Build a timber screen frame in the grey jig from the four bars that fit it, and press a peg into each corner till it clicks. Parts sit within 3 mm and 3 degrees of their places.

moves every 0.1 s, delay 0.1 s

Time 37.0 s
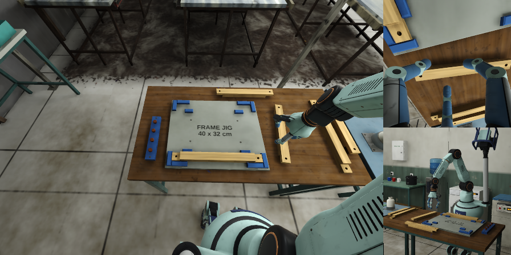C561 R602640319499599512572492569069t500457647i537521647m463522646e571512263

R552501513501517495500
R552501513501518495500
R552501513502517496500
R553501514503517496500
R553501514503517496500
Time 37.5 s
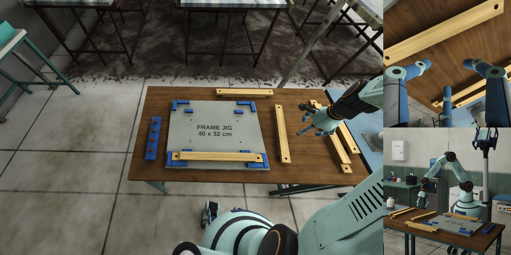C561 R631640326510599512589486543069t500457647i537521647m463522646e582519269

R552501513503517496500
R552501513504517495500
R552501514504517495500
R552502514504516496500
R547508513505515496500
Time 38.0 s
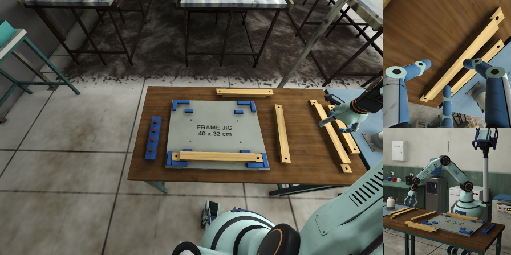C561 R659640333521597513597478512069t500457647i537521647m463522646e594528275

R538516510504512497500
R525520507503508498500
R512519504
R502512502
R499505500
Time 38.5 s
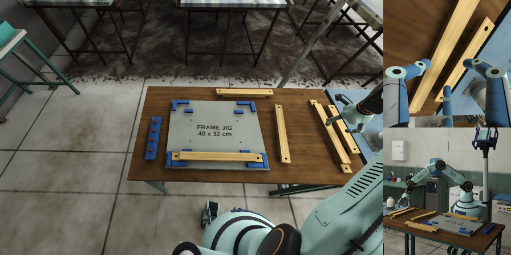C561 R674648337526596514597475496069t500457647i537521647m463522646e604540279

hold
hold
hold
R499508501
R498515500
R499521500500501499500
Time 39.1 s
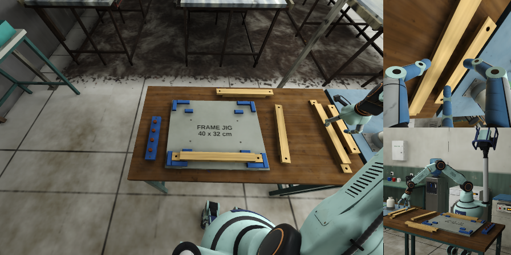C561 R674650337526596514597474496069t500457647i537521647m463522646e604541280

R499522500
R499520500500500500500
R500514500t500506500i495497500m505497500
R500508499t500512500i489494500m510494500
R500505499t500512500m510494500
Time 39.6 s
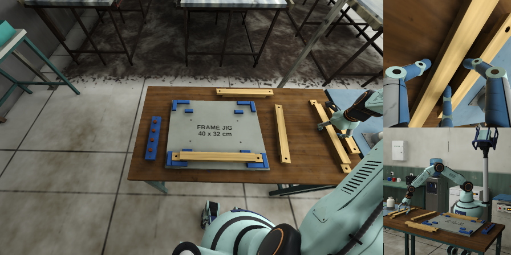C561 R673660337526595514596474495067t500458646i536521647m464521646e606546282

Rt500511500i490494500m510494500
Rt500501500i497497499m503498499
Rt500504498i494495497m506495497
Rt500507497i491493495m508494496
hold
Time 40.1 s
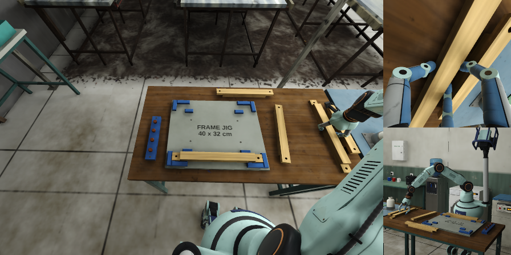C561 R673660337526596514597475495048t500467646i527517647m473517646e607546282

Rt500510498i492494497m508494497
Rm506494498
hold
R502501500
R502494500
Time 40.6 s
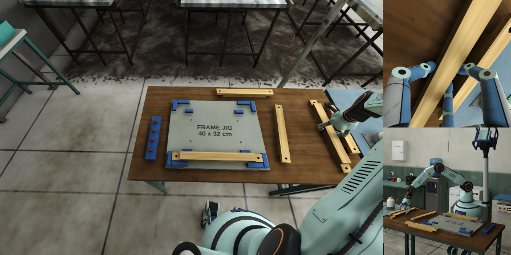C561 R673660337526596514597475495041t500467646i521515644m479516645e607546283

R501485500
R498469500
R492457501500498500500
R476462505500492500500
R461475510500487501500
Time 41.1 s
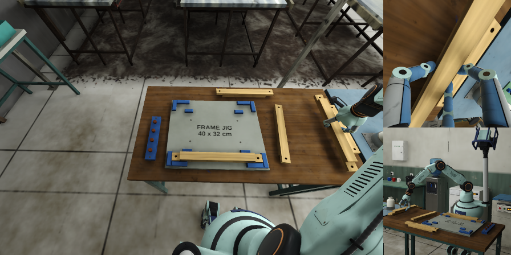C561 R672649337526595515596474496039t500467646i520515644m480515644e603539279

R452488513500485501500
R448495513500484502500
R448499513500483502500
R448500513500483502500
R448500513500483502500
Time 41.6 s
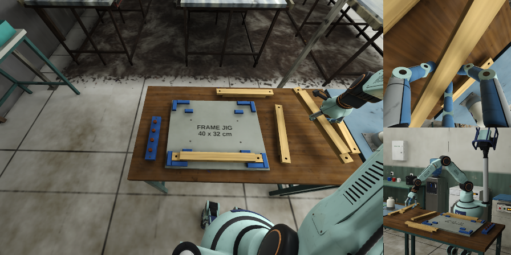C561 R647642343520596522594475523039t500467647i520515644m480515644e590529278

R448499513500483502500
R448499513500484502500
R448500513499484502500
R449500513499483502500
R449500513500483502500
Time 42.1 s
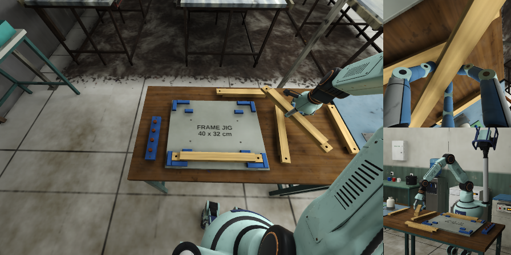C561 R619642351510596526583478551039t500467647i519515644m480515644e580524278

R448499513500483502500
R448499513499484501500
R448499513499484501500
R449500513499483502500
R448499513499483502500
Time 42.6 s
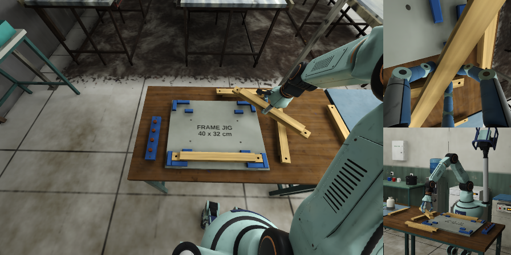C561 R591642358500597526564480574039t500467647i519515644m480515644e570523280

R449499514500483502500
R448499514500483502500
R449500513499484502500
R448500513499484501500
R448500514499483501500
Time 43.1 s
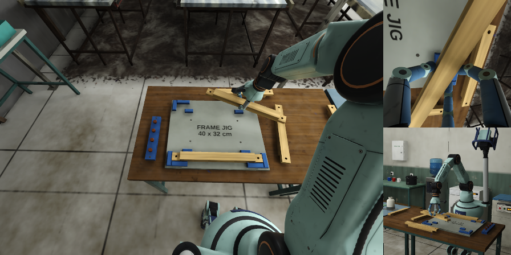C561 R562642365490597523538482591039t500467647i519515644m480515644e561525285

R447499514499483501500
R450501513499484501500
R460510510499487501500
R470518508500490501500
R484519504500495501500
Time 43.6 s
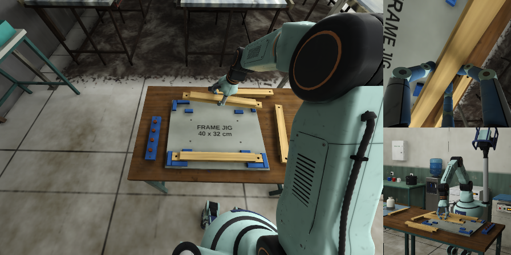C561 R536644372483597517511485598039t500467647i519515644m480515644e551531292

R495515501
R500508499
R501502499
hold
hold
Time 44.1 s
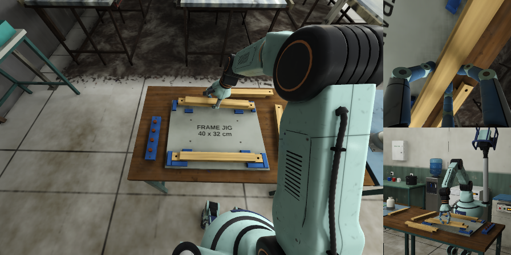C561 R531651373482597516506485599039t500467647i519515644m480515644e550536295

R497499500499499500500
R493498500498499499500
R490498500498499499500
R491498500498499500500
R495499500
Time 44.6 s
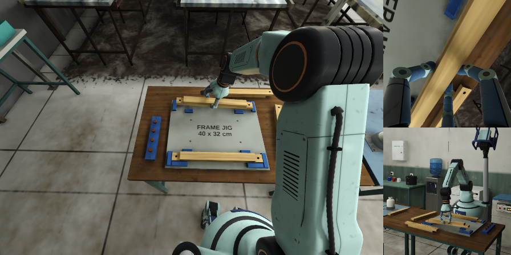C561 R528650373482597514505487599039t500467647i519515644m480515644e548536296

R499499500
hold
hold
R499503500500499499500
R499507499500499498500
R499508499
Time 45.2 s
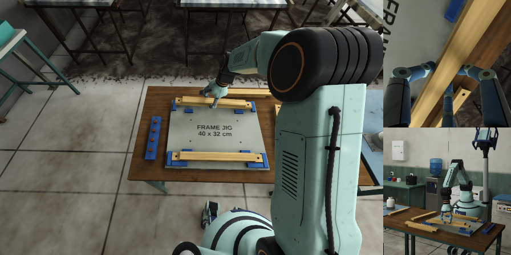C561 R528650373482598513504488599039t500467647i519515644m480515644e547537296

R499506500
R500503503
R502502505
R504501503
R506502500500500499500
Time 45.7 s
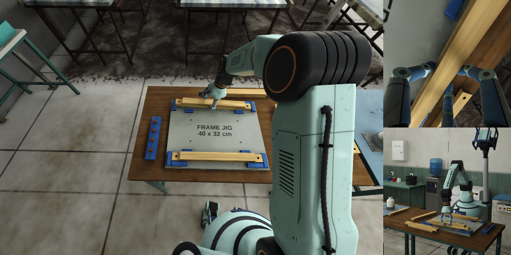C561 R528653374484598513504488599039t500467647i519516644m480515644e547539298

R504503498500500497500
R502504498500500497500
R501503497500500498500
R501502496
R500503497500499499500i499494499m500496499
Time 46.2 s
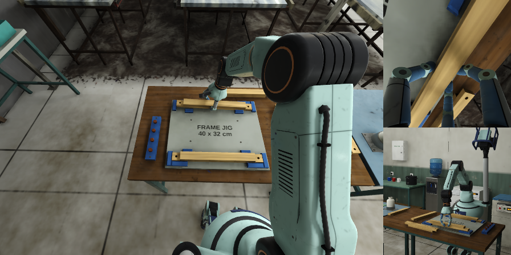C561 R529655373487598513504488599038t500467647i519515644m481515644e547539298

R500503501
R499504503
R498504504
hold
hold
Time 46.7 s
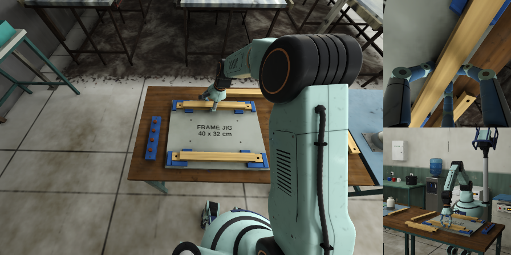C561 R528657373487598512503488599038t500466647i519514644m481514644e546541299

Rt500508498i499496499m500497500
Rt500503499i500499500m500499500
Rt500499500i501501500m499501500
Rt500497500i503502500m497502500
Rt500496500i505503500m495503500
R499500501t500495500i511504502m490504502
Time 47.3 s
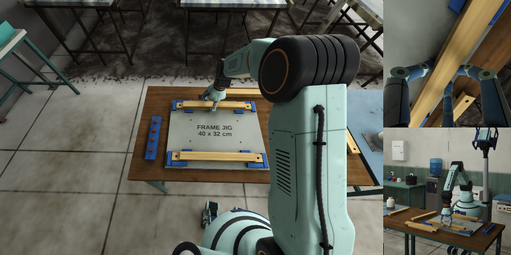C561 R528657374487598512503488599043t500462647i520515644m479515644e546541299

Rt500496500i510503502m490504502
Rt500500499i509502502m492503502
R500499499t500498500i509504501m491504501
R500492500
R501483500
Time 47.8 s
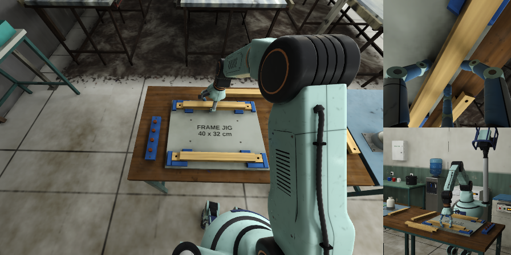C561 R528657374487598512503488599063t500459646i533520646m467520646e546541299

R505470502
R512462506501501500500i501500500
R526468513502501500500
R539482519503501500500
R546493523503500500500
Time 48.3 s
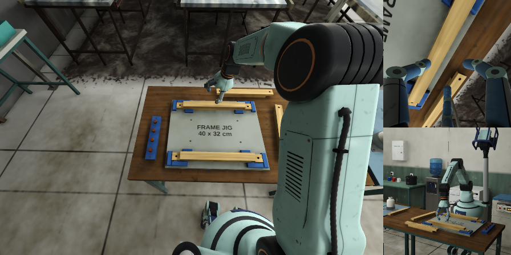C561 R536641378488598515504485599069t500457647i537521646m464522646e549535295

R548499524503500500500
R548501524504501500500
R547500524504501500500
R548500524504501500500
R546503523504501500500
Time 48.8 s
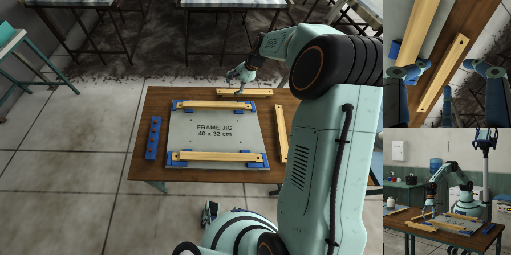C561 R562640391487597521505479598069t500457647i537521646m464522646e561541299

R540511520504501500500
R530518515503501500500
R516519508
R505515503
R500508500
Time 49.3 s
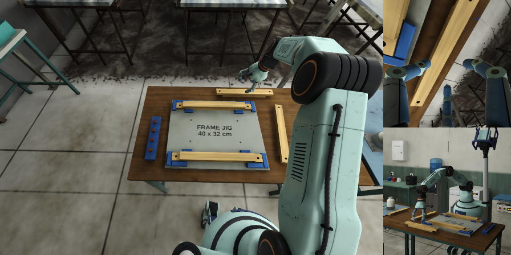C561 R578647399487596525506475597069t500457647i537521646m464522646e569552305

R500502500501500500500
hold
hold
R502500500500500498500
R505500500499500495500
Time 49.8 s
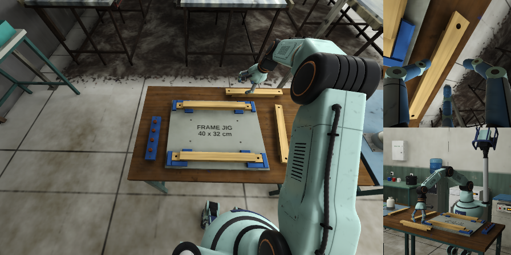C561 R578649399487596526506474596069t500457647i537521646m464522646e570553305

R510500500498500491500
R514500500498500487500
R516500500498500485500
R517500500498500485500
R517500500497500486500
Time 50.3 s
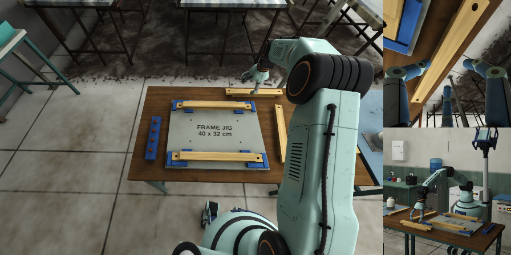C561 R586649399507597523501477597069t500457647i537521646m464522646e568553306

R514500500497500488500
R509501500499500491500
R506501500499500494500
hold
hold
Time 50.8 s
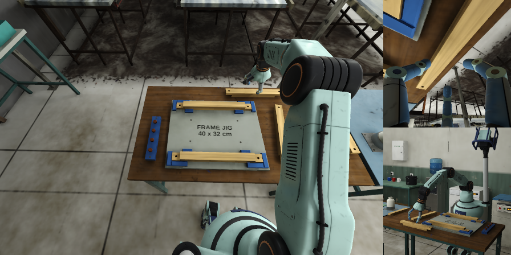C561 R592649399523595520497481598069t500457647i537521646m464522646e566555307

hold
R500508500
R500515500
R500521500
R499523500
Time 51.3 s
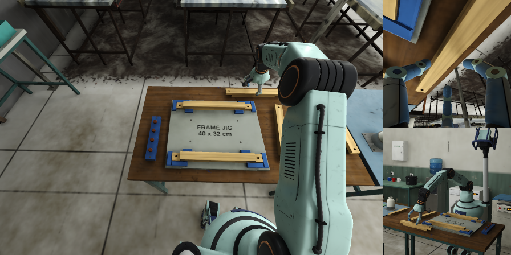C561 R592653399523595519497481598069t500457647i537521646m464522646e566557308

R499519500
R500514500t500506500i495497500m504497500
R500508500t500512500i490494500m510494500
R500504500t500512500i490494500m510494500
Rt500511500i490494500m510494500
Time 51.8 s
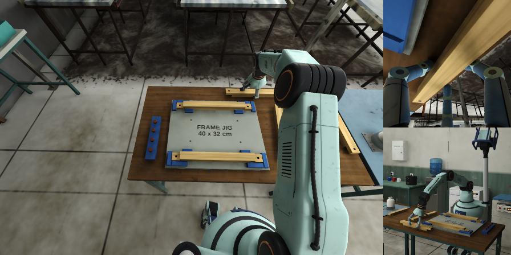C561 R592660399523595519497481598055t500465647i531518647m469518646e566562310

Rt500501499i498499499m501499499
Rt500504498i495496498m504497498
Rt500507497i492494496m507495496
hold
Rt500510498i492494497m508494498
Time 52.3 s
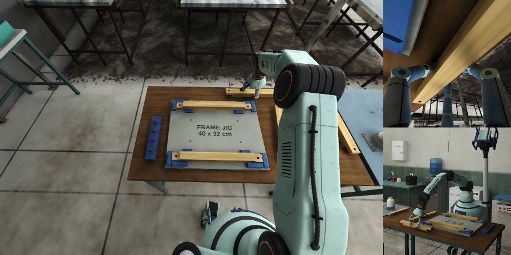C561 R592661399523595519497481598044t500467646i524516645m476516645e566562310

Rm505495499
Ri496494498
R500500501m502495499
R500494501
R500485500
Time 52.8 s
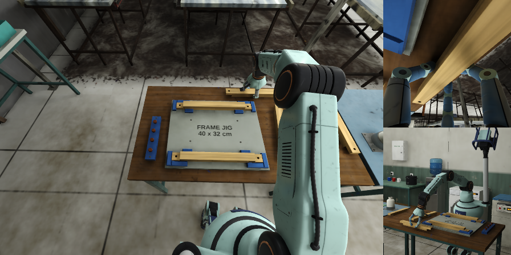C561 R592660399523595519497481598041t500467646i522516645m479515645e566562310

R500468499t500511497i498493499m502494499
R500457496501498501500
R497463487500491501500
R495475479499485500500
R495488475499483500500
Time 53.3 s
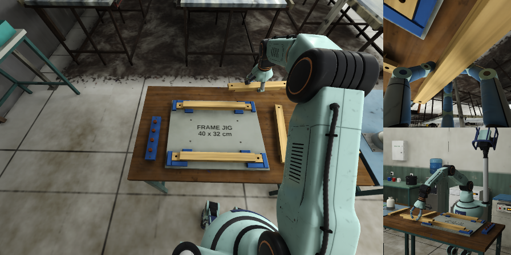C561 R591644395521595522488480597041t500467647i522515645m479515645e566550304

R495495474499483500500
R494499474498482501500t500510497i498492498m501493498
R494499474498482501500
R495500474499482500500
R495500474499482500500
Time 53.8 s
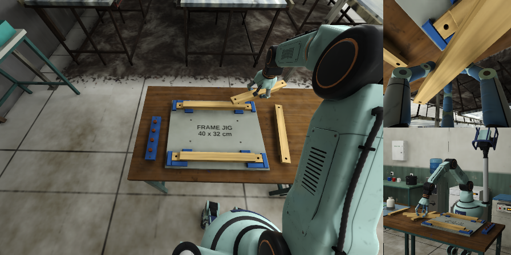C561 R587642381512596526457482588041t500467647i522514645m479514644e566536294

R494499474498482500500m500494499
R494499474498482500500
R494500474498482500500
R495500475499483500500
R495499475499483500500
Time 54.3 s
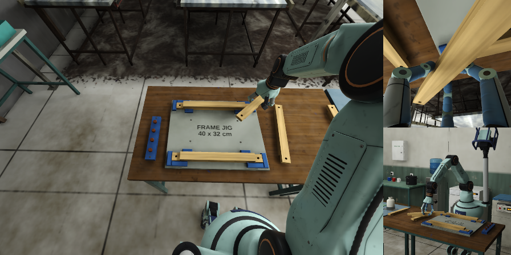C561 R584642367504596526430484569041t500467647i522514645m479514644e567527286

R494499474498482500500
R494499474498481500500i499493499m499494500
R494500474499482500500
R495500475499482499500
R495500474498482499500
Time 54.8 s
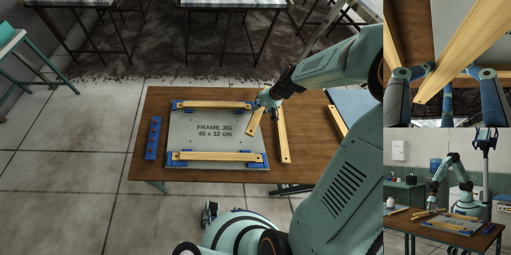C561 R580642353495597525411485543041t500467647i522514645m478514645e567521279

R494500475498482500500
R494499475499482500500
R494500474499482499500
R494501475499482499500
R495510479499485499500
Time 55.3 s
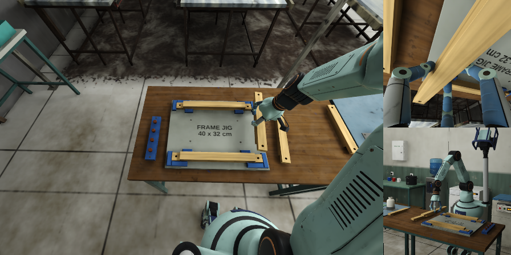C561 R577642339489597520402487511041t500466647i522514645m478514645e567517272

R497518484499489499500
R499519492499494500500
R500514498t500512496i500493499m499493499
R500508499
hold
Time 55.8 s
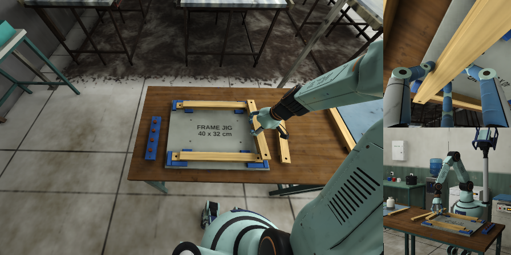C561 R576650334487598518401487497041t500466647i522514645m478514645e568518274

hold
hold
R499501500
R498503500500501500500
R498505500
R499506501
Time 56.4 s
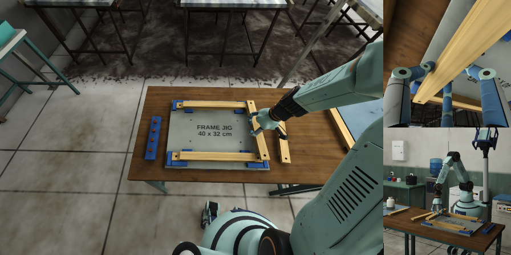C561 R575651334487598518401487498041t500466647i522514645m478514645e568519275

R499504503
R500501504500499500500
R500501504501499500500
R500503502503500500500
R500503501504500500500
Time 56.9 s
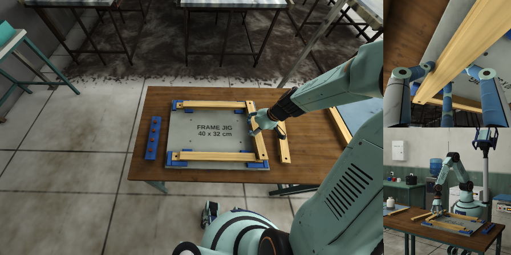C561 R575653335486597518401487497041t500466647i523514645m478514645e568520277

R500503501503500500500
R498501500
R496501499
R497503500500500500500
R499504500
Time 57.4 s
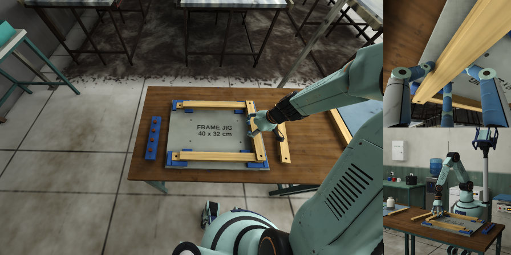C561 R574654335487597522401487497041t500466647i523514645m478514645e568520277

R500505500
R501506500
R501504500
hold
R500500500
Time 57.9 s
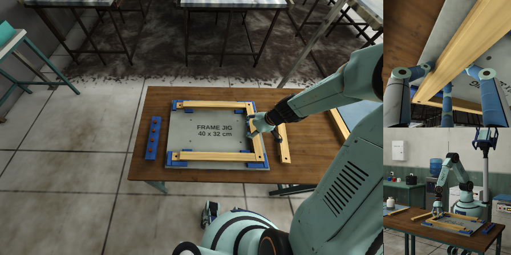C561 R574657334487597522401487497041t500466647i523514645m478514645e569522279

hold
Rt500509497i499496499m500496499
Rt500503499i500498500m500498500
R500499500t500499500i501500500m499500500
Rt500497500i503501500m497501500
R500499500t500495500i505502500m495502500
Rt500494500i510504501m490505501
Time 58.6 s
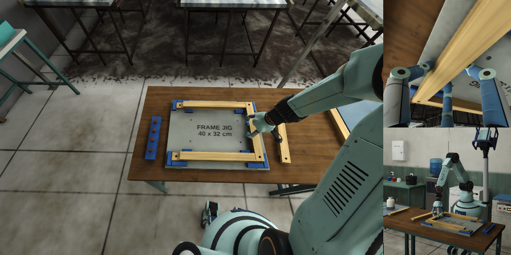C561 R574657335487597522401487497044t500464647i523516646m477515645e569521279

Rt500497500m491504501
Rt500501500m494503501
hold
R500499500t500497500i505502500m495503500
R500493500
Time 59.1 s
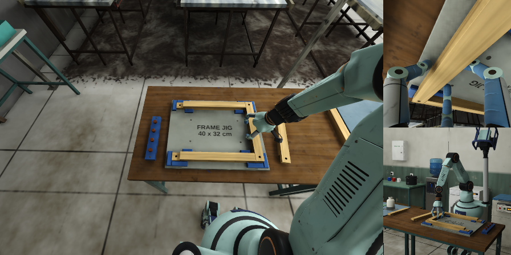C561 R574657335487597522401487497060t500461647i533519646m468519646e569521279

R500485500m496502500
R503474500500501500500
R508466500500501499500
R521469500500503498500
R535478499499505497500
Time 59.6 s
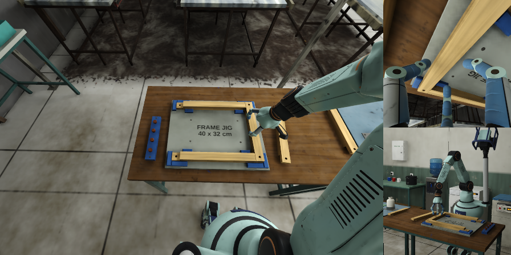C561 R575646335487597522401488498069t500457647i537521646m463521646e567516271

R543490500499507496500
R546497500499507495500
R546501500499507495500
R545503499500507495500
R537512499500506495500
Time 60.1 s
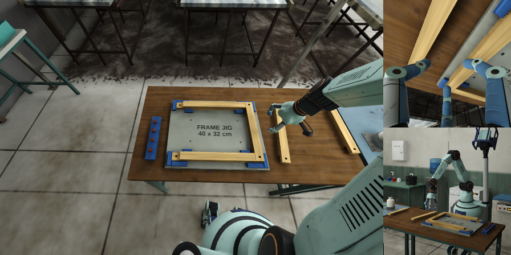C561 R598640334497598522401494510069t500457647i537521646m463521646e572515268

R527519500500504496500
R514519501
R504513500500501499500
R500507499
hold
